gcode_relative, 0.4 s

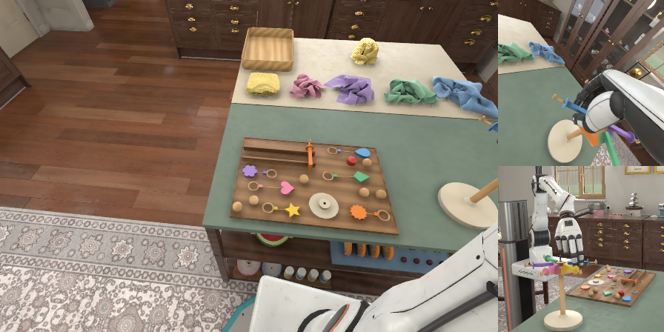R 639 -387 1048, 13 -3 -99, 62 -78 10, 17, tips 21 48 176, 33 86 178, 8 86 177, -14 61 81, -32 59 73. Base. Camera 14 174 1513, 60 15 -79, 25 -97 0

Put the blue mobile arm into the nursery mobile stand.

G91 G1 X-0.1 Y0.2 Z9.0 A0.0 B0.0 C0.0 S23.4
M100 (middle) 0.5 1.8 -0.1
M100 (ring) 0.2 -3.0 11.5
M100 (little) 1.1 -2.9 9.1
